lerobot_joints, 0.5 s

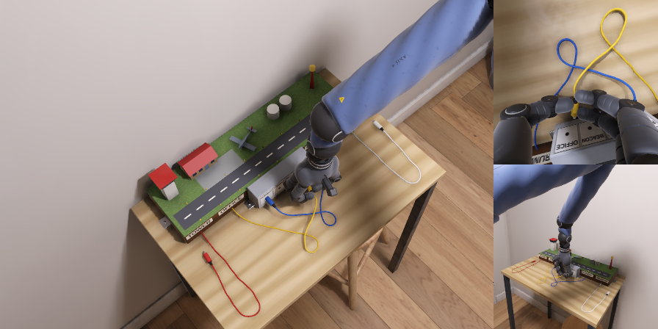R joints 4 120 -43 125 -38 1 95, 409 -695 32, 10 -3 -99, 94 34 8, 2, tips 0 -15 159, 15 7 160, -15 13 161. Torso joints 632. Base. Camera 482 -32 1384, 6 -49 -87, -100 3 -8
{"j1.pos": 3.9, "j2.pos": 120.1, "j3.pos": -43.2, "j4.pos": 125.0, "j5.pos": -38.4, "j6.pos": 1.3, "j7.pos": 95.1, "grip.pos": 2, "thumb_x.pos": 0.0, "thumb_y.pos": -14.8, "thumb_z.pos": 159.0, "index_x.pos": 15.2, "index_y.pos": 7.4, "index_z.pos": 160.5, "middle_x.pos": -15.2, "middle_y.pos": 13.0, "middle_z.pos": 160.8, "t1.pos": 632.4, "forward.pos": 0.0, "left.pos": 0.0, "turn_left.pos": 0.0}

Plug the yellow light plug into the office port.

{"j1.pos": 2.7, "j2.pos": 121.9, "j3.pos": -43.1, "j4.pos": 125.4, "j5.pos": -38.8, "j6.pos": 1.1, "j7.pos": 83.9, "grip.pos": 0, "thumb_x.pos": 0.0, "thumb_y.pos": -1.2, "thumb_z.pos": 150.4, "index_x.pos": 15.2, "index_y.pos": -3.0, "index_z.pos": 154.0, "middle_x.pos": -15.2, "middle_y.pos": 0.3, "middle_z.pos": 154.0, "t1.pos": 632.5, "forward.pos": 0.0, "left.pos": 0.0, "turn_left.pos": 0.0}
